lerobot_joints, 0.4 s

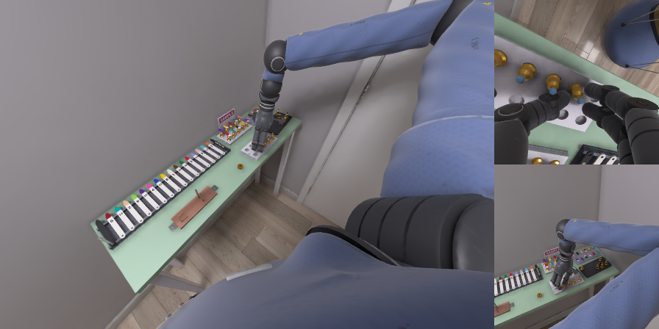R joints 119 58 -124 121 -68 17 11, 611 -322 40, -9 18 -98, -76 62 18, 17, tips 0 -21 176, 15 20 178, -15 19 178. Torso joints 601. Base. Camera 125 -39 572, 58 -27 -77, -42 -91 0
{"j1.pos": 118.6, "j2.pos": 58.1, "j3.pos": -124.2, "j4.pos": 121.5, "j5.pos": -68.1, "j6.pos": 16.9, "j7.pos": 11.1, "grip.pos": 11, "thumb_x.pos": 0.0, "thumb_y.pos": -20.6, "thumb_z.pos": 176.5, "index_x.pos": 15.2, "index_y.pos": 19.6, "index_z.pos": 178.5, "middle_x.pos": -15.2, "middle_y.pos": 19.0, "middle_z.pos": 178.3, "t1.pos": 601.2, "forward.pos": 0.0, "left.pos": 0.0, "turn_left.pos": 0.0}

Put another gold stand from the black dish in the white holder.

{"j1.pos": 121.2, "j2.pos": 57.8, "j3.pos": -122.8, "j4.pos": 119.8, "j5.pos": -71.5, "j6.pos": 19.6, "j7.pos": 9.8, "grip.pos": 12, "thumb_x.pos": 0.0, "thumb_y.pos": -21.3, "thumb_z.pos": 176.6, "index_x.pos": 15.2, "index_y.pos": 20.2, "index_z.pos": 178.5, "middle_x.pos": -15.2, "middle_y.pos": 19.2, "middle_z.pos": 178.2, "t1.pos": 601.2, "forward.pos": 0.0, "left.pos": 0.0, "turn_left.pos": 0.0}
